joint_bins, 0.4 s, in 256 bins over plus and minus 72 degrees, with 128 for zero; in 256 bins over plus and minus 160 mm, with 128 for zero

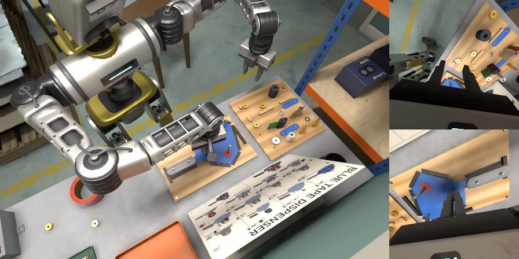R joints 96 -4 -101 84 -82 82 -73, 376 91 930, -1 -5 -100, -35 -94 5, 6. L joints 85 97 -74 127 97 -99 -49, 290 390 1005, 0 0 -100, 99 17 0, 42. Torso joints 407. Base. Camera 598 -114 1659, -37 27 -89, 65 76 -3

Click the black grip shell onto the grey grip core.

128 130 128 131 127 127 128 0 128 128 128 128 128 128 128 98 128 128 128 128
